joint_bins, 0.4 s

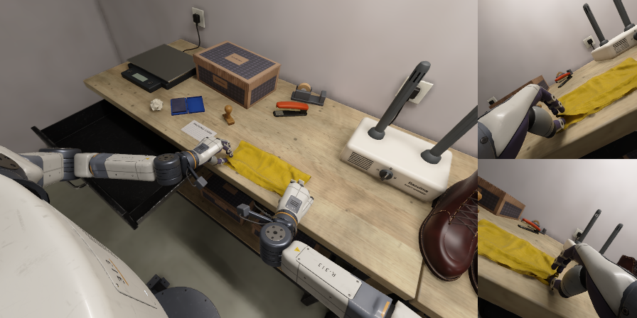R joints 69 46 -108 121 -20 -70 113, 552 -113 925, 58 17 -80, 81 0 59, 15, tips 15 33 124, 23 63 125, 7 63 125, -10 41 60, -22 41 54. L joints 22 44 -53 123 -22 -57 78, 544 135 923, 58 -16 -80, -81 0 -59, 11, tips 15 -34 124, 24 -58 127, 6 -62 125, -10 -41 60, -22 -40 54. Torso joints 725. Base. Camera 166 -186 1510, 52 37 -77, 61 -79 3

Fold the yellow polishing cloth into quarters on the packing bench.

128 133 128 135 127 127 127 89 128 126 128 128 129 128 128 129 128 128 128 130 128 128 129 125 133 130 135 128 126 129 92 128 130 128 128 125 128 128 125 128 128 128 130 129 128 130 128 128 128 128
